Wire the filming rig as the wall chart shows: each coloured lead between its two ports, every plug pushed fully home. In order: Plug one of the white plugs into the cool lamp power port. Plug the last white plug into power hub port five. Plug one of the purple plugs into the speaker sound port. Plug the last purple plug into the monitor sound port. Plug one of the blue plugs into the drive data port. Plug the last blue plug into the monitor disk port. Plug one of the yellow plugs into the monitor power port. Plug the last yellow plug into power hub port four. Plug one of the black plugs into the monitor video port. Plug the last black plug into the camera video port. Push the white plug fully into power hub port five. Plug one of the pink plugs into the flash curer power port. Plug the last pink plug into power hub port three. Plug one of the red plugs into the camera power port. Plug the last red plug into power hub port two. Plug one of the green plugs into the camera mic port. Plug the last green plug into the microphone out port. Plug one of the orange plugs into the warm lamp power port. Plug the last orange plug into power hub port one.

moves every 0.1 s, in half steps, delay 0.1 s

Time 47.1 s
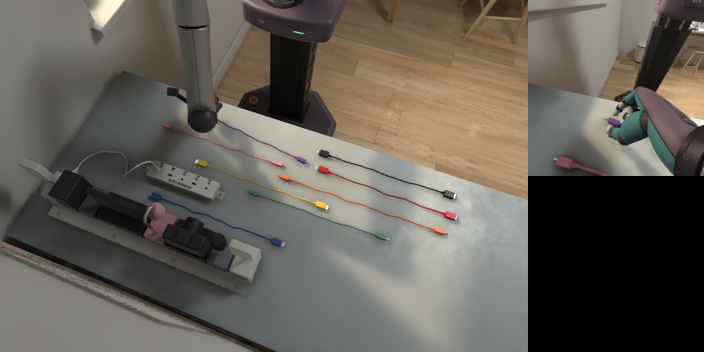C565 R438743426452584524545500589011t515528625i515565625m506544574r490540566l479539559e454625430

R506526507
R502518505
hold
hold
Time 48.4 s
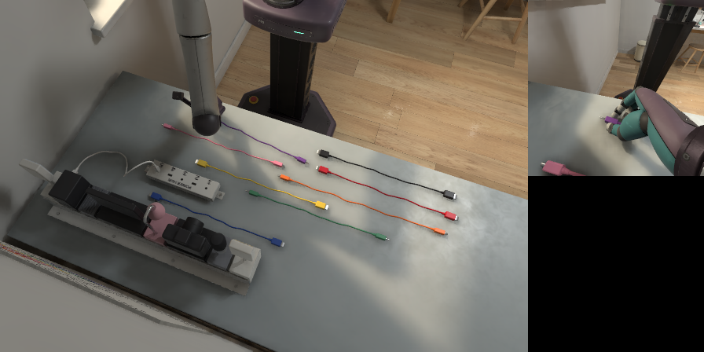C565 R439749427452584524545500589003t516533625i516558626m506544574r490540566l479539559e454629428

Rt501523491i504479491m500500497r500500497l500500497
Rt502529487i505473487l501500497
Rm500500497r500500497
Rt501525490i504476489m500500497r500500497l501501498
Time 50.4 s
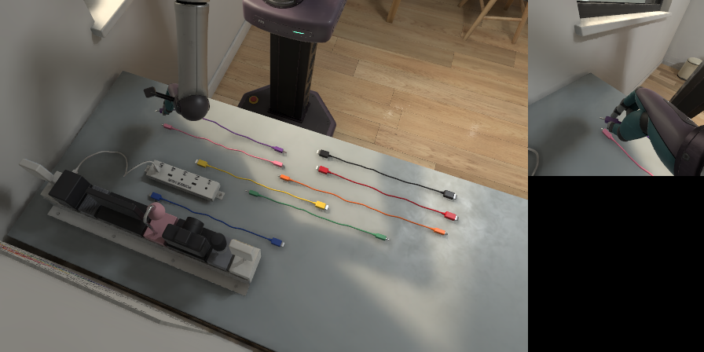C565 R416726412447585496493500600000t516536624i517557626m507545562r490543556l478542551e458613435

R389436435500426500500t504527489i504473487
R389454428500424500500t504528488i504472486
R393476421500424500500i506473487
R397502412500424500500
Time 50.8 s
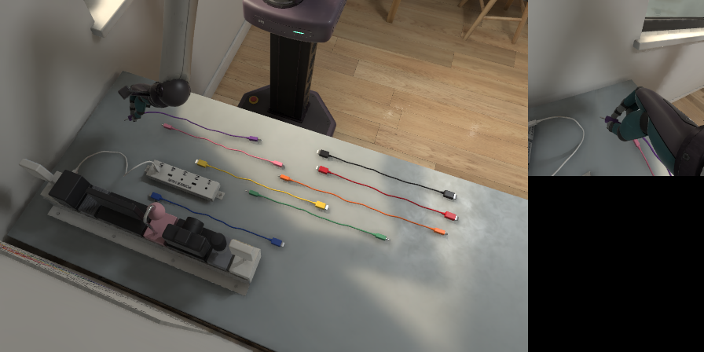C565 R397717400454585474452500587000t517536624i516556625m507545562r490543556l478542551e457607442

R398522404499424502500
R401534403499426502500
R404540404499428502500
R417546414500440500500
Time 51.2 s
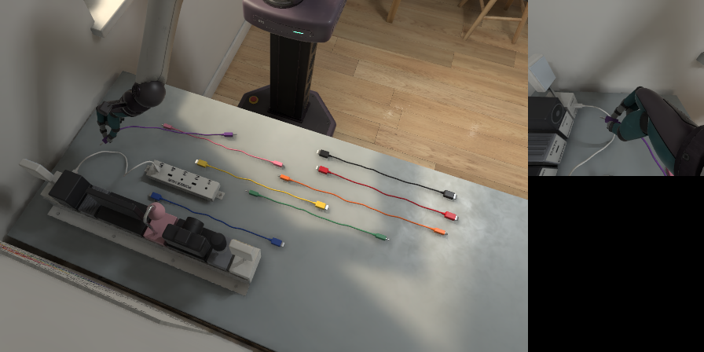C565 R380720383469585458419500559000t517536624i516557625m507545562r490543556l478542551e451612443

R436554427498456499500
R459560443498474499500
R475564457
R487560468497496501500
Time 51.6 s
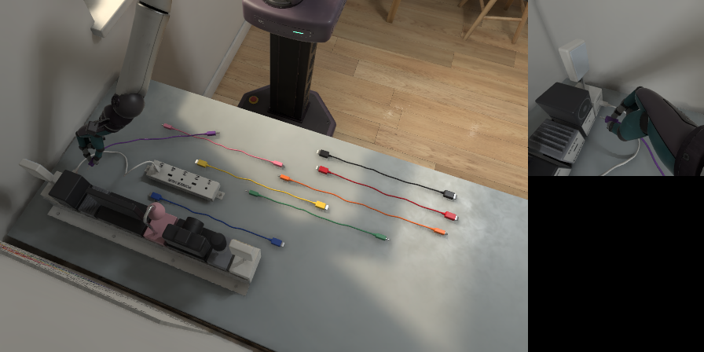C565 R370729370481585452407500537000t517536624i516557625m507545562r490543556l478542551e443625442

R492552477
R496538483t503524490i505476489
R498526490t502516494i503483493
R500514496t501513496i502487495
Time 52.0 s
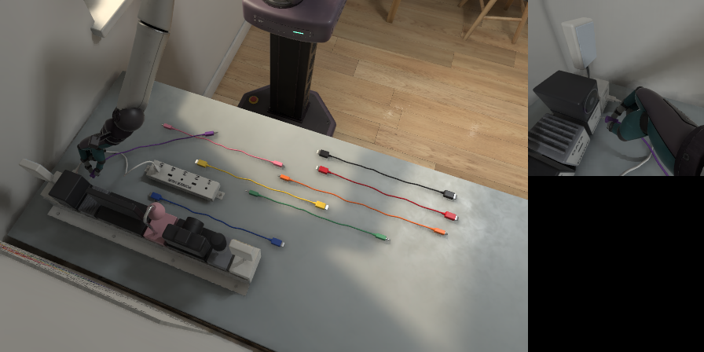C565 R368738366481585451407500537000t517536624i516557625m507545562r490543556l478542551e441635438

hold
hold
R502498501
hold
hold
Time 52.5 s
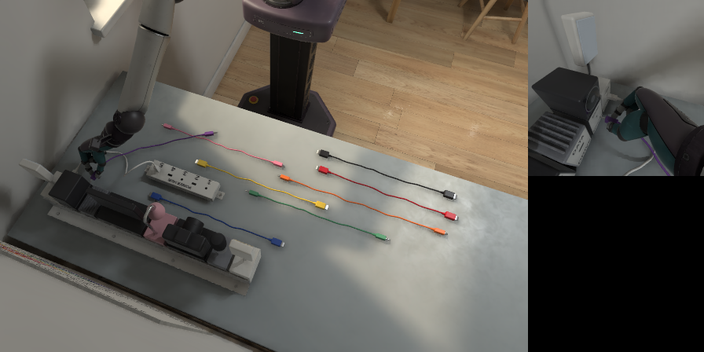C565 R368739366481585451407500537001t517535625i516557625m507545562r490543556l478542551e441637437

R499498497500494500500
R498498495500490500500
R496498494499490502500
R496498494
R497498492498496499500
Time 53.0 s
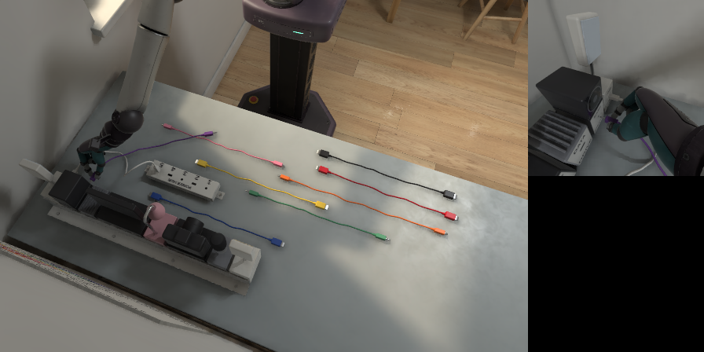C565 R368739365483585450406500533001t517535625i516557625m507545562r490543556l478542551e441637438

R499498493
hold
hold
hold
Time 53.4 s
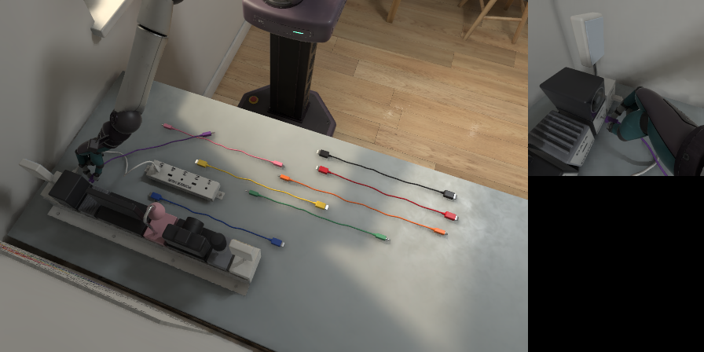C565 R367739364484585449405501531001t517535625i516557625m507545562r490543556l478542551e440638438

R503498497499512502500
R506498492499526502500
R508498486499538502500
R506498485500542500500t502517494i503484494
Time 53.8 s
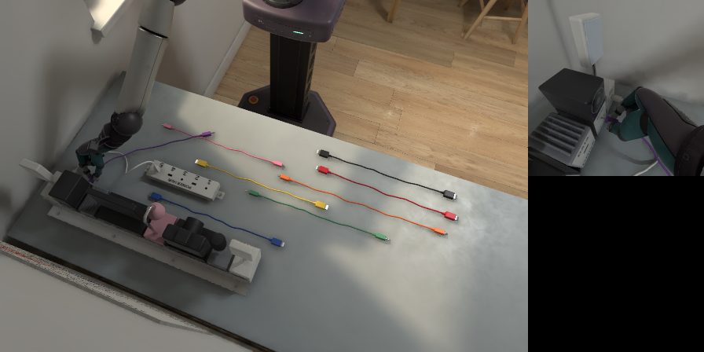C565 R367739363481584450407500536001t516535625i516557625m507545562r490543556l478542551e441639437

R505500485500532500500t503519493i504481492
R502500486500520500500t504522492i504479491
R499498482t505523490i503475488
R499498482500502500500t506525489i501472486
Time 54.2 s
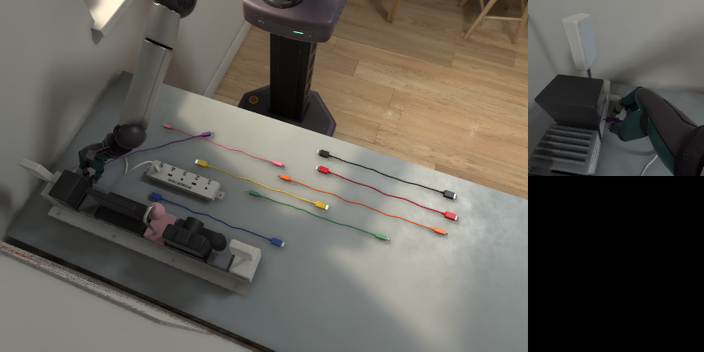C565 R367739362471584455416500554000t514537624i520557626m507545562r490543556l478542551e443644432

R496498483500494500500t509527488i505472486
R497500486498486499500
R497500488t511526489
R500500491
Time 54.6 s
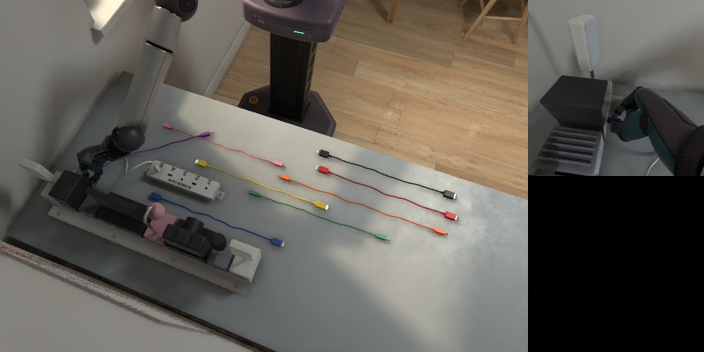C565 R366739360472585455415500553000t512537624i516557626m507545562r490543556l478542551e443646432

R501500492500496500500
hold
hold
Rt512527488i506473487
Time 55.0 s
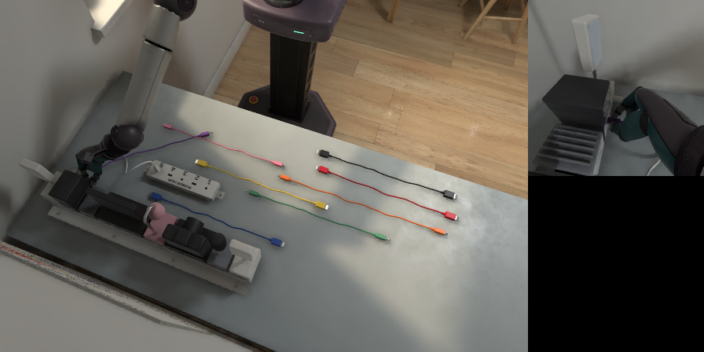C565 R366739360473585454414500550000t512537624i516557625m507545562r490543556l478542551e443645433

Rt506514496i502486495
R503500493498496499500t499500500i500499500
R502500494498494499500t500498500i500502500
R501500498500492500500t501495500i500503500
R501500503500492500500t501495500i500503499
R501498507500492500500
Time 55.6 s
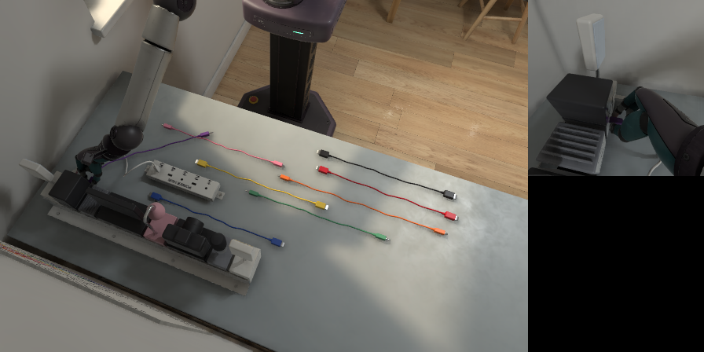C565 R366739359475585453412500548003t512535624i516561626m507545562r490543556l478542551e442645433

R500492509500490500500
R500484509500488500500m500500501
R502468512500486500500t502499500m500500502r500499502l500500503
R504452517500486500500m500498507r500498506l500499503
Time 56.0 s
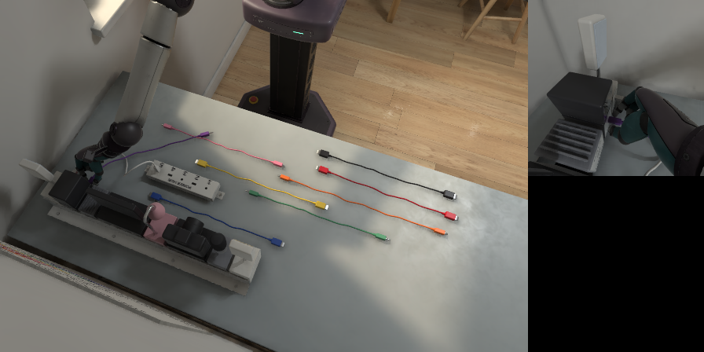C565 R366738359477585452410500543008t512531624i516563625m507545563r490543556l478542551e442643434

R519436528500488500500m500497507r500498504l501498506
R540426539501490503500m500499507r500498506l500499503
R568424554502490505500t501500500r500499505l500500503
R595428567503486508500m499501504l500500502
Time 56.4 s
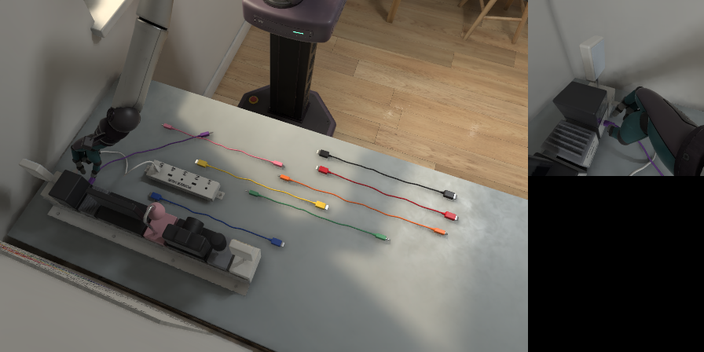C565 R369729363480585451407500536007t514531624i515563625m507543570r490541561l478540556e442631439

R615434576504476515500
R626440583507466525500r500500501
R624448580506454531500m500500501l500500501e538410558
R616458574504444537500e506438577
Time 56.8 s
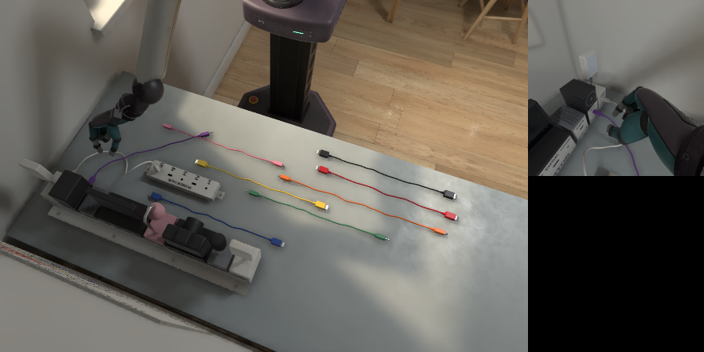C565 R386718375479584450404491525008t515531624i516563625m506543574r490540565l478540558e451610445

R605468565499438537500e481464583
R595488558495432537500l501499501e459494580
R591508552492428534500e442520573
R585528550489422530500e429542569
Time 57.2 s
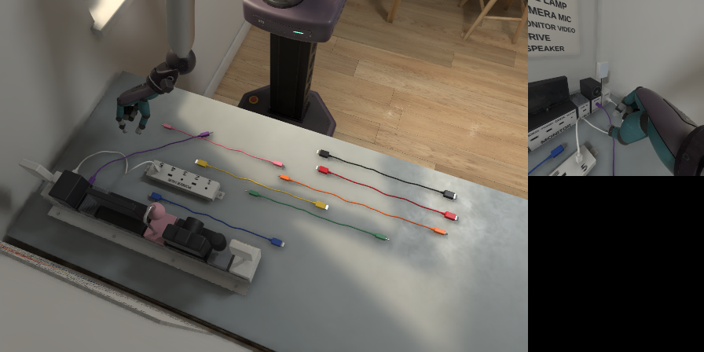C565 R403712387478581445405469492008t515531624i516563625m506543574r490540566l478540559e451602458

R580536548488418523500e425554572
R573542547488416517500
R568542545492412508500e445548561
R564542543497408501500e470534520
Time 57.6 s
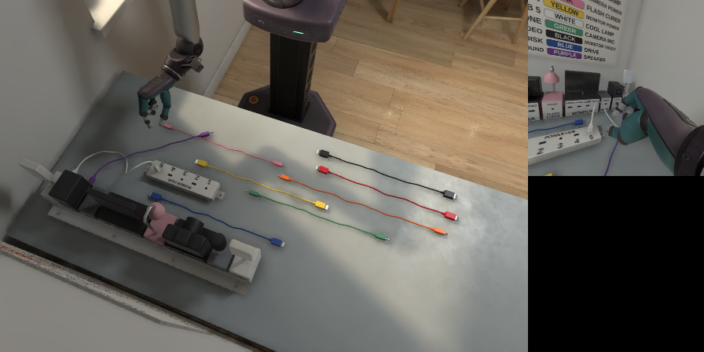C565 R417717394494575435424454454008t515531624i516563625m506543574r490540566l479539560e440608469

R561542541509404493500e490520489
R559540539521402487500e501512468
R555538535535404485500e511506450
R550536530545406487500e520506428
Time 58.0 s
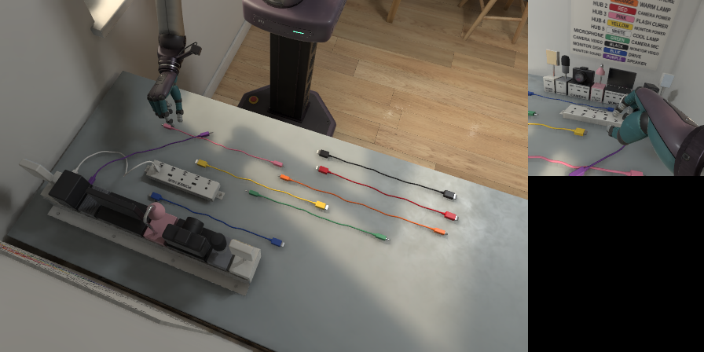C565 R429723401529577443457457421008t515531624i516563625m506543574r490540566l479539560e437613470

R545534526551410492500e534506406
R543532521555414498500e542512394
R535538515548430501500
R526546509538446503500
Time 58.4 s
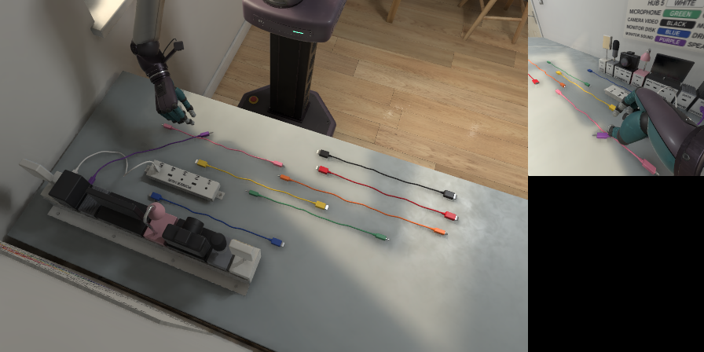C565 R439730407554584487503483402008t515531624i516563625m506543574r490540566l479539560e441614457

R517550507523468501500
R509544504
R504528502
hold
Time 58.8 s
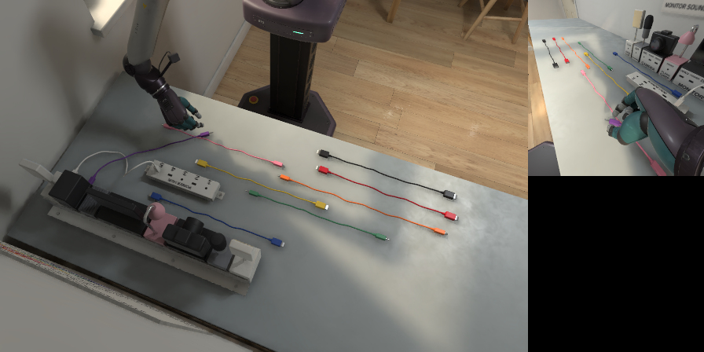C565 R442737409553584515527500404008t515531624i516563625m506543574r490540566l479539560e444619446

R500504500
hold
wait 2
R504506495t500496500i499504500
R505514489
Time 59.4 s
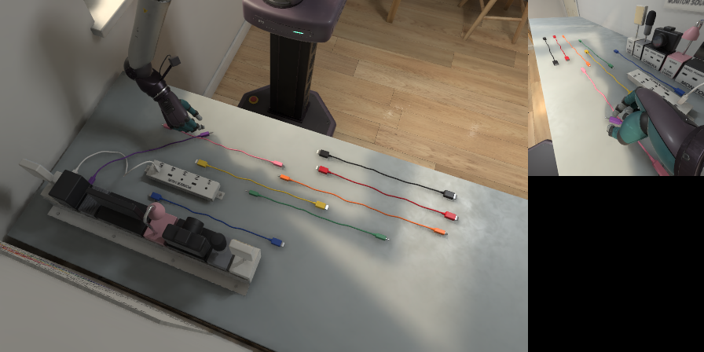C565 R442739409553584515527500404008t515531624i516563625m506543574r490540566l479539560e443621445

R506528481
R506538476499498502500
R507540479
R506536485
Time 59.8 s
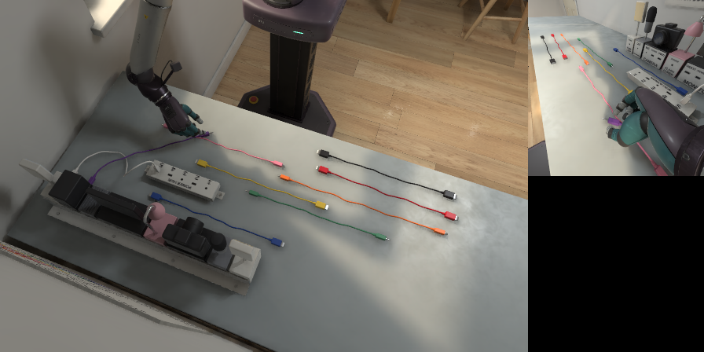C565 R443743407552584515528500404013t515527624i515567625m506543574r490540566l479539560e442624443

R503526493
R503518497
hold
R502504501
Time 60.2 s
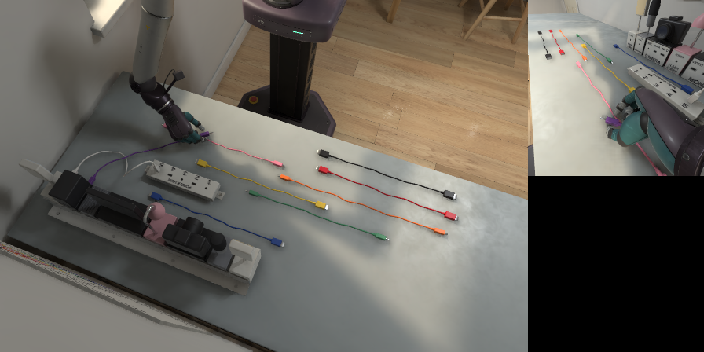C565 R443749404552584515528500404013t515527624i515567625m506543574r490540566l479539560e441629441

Ri500501500
Rt500500501
hold
Rt500499501
Rt499505500i500496500
Rt499506500
Ri500495500
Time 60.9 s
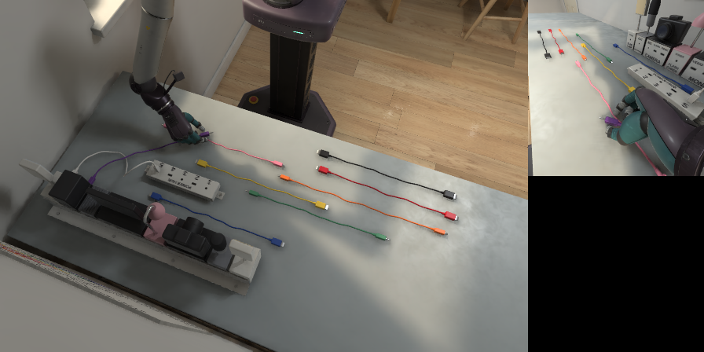C565 R443749404552584515528500404013t516527625i515567625m506543574r490540566l479539560e442629441

Rt499507499i500495500
Rt499507499i501495500
Ri501494500
Rt499502500i501494500
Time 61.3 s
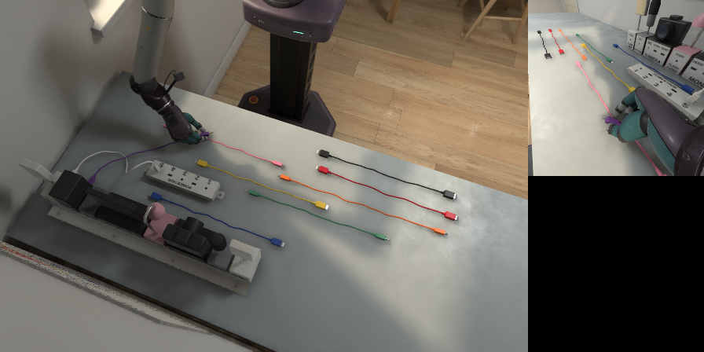C565 R443749404552584515528500404004t516533625i516561626m506543574r490540566l479539560e442629441

Rt499499500i500494500
Rt500511497i502488496m500500499r500500499l500500499
Rt501522492i504478491m500500497r500500497l500500497
Rt503531487i506471485l501500497
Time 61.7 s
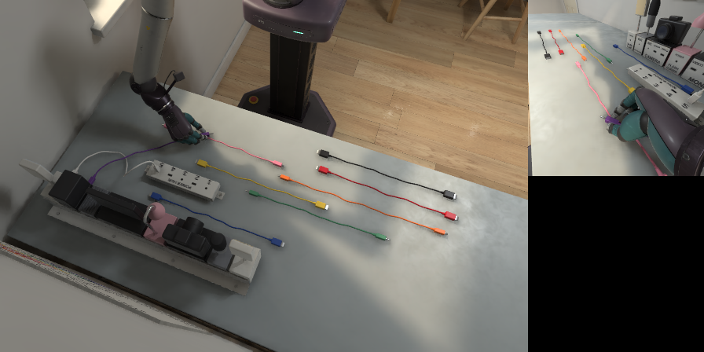C565 R443749404552584515528500404001t516534625i516558626m506543574r490540566l479539560e441629441

Rm500500497r500500497
Rt503529487i497474486m500500497r500500497l501501498
Ri503472486m500500497l500500498
Rm500500497r500500497l500500498
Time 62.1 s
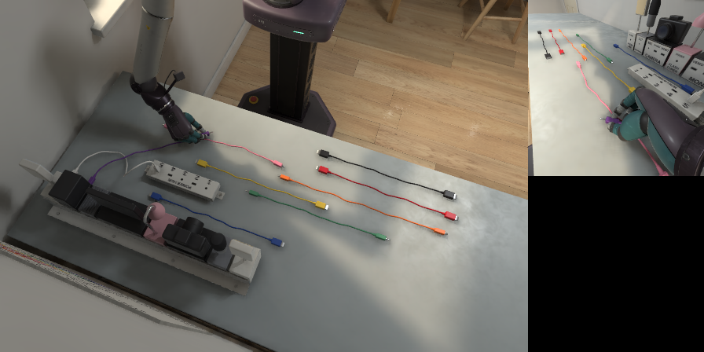C565 R444749404552584515528500404000t515536624i516556626m506543570r490540562l479539556e442629441

Rm500500497r500500497l500500498
hold
Rm500500497r500501498l500501498
R501500503
R501490503e499492508
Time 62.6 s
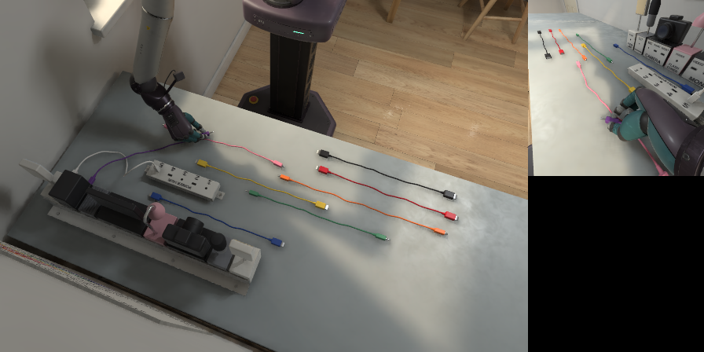C565 R444749404552584515528500404000t515536624i517556626m506544566r490540558l479540553e442629441

R499476502499502502500m500501498r500501499l500501499e502480512
R499456502497508501500t504526490i504475488
R497444503495520502500t505517494i502483493m500501498r499501498l500501499
R493450501488542502500t506514496i502486495r499501499l500501499
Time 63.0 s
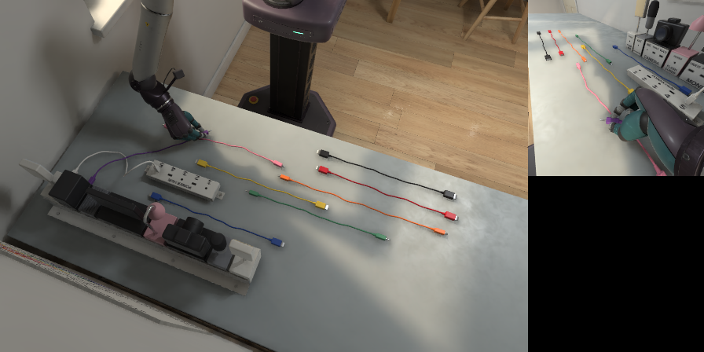C565 R443746404552584514527500404000t512536624i517556626m506545563r490541557l478541552e442626443

R488462502481562503500
R488474502477578503500r500502499
R486478503474584504500t503515495
R486480503474588504500t503517494i501483493
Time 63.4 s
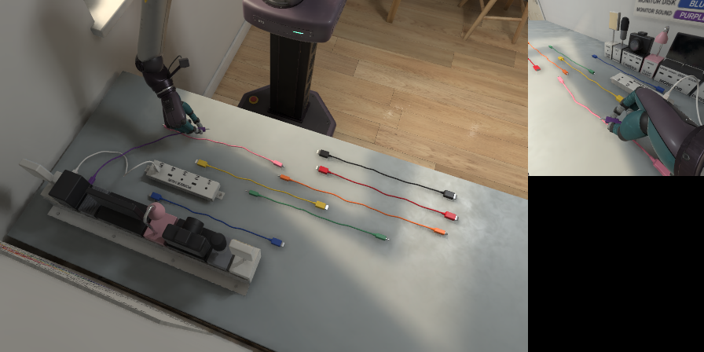C565 R442739403551585490496491400000t515536625i517557626m506545562r490542556l478542551e441617452

R485478500476590505500t503520492i502480491
R478470495482592505500t505523491i504477490
R467462486489592504500t505526489i505475488
R451448477497592503500t505528488i505473487
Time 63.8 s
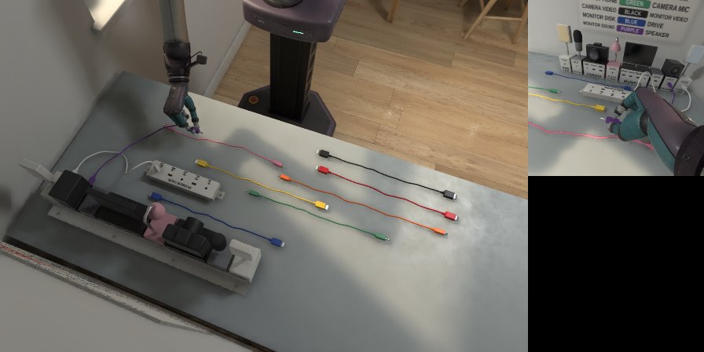C565 R438734401535582455448477418000t515536625i516557626m506545562r490543555l478542551e437614465

R439436469503592499500t505529487i506472486
R427424462504590495500
R420420452506588492500
R416434438504582486500
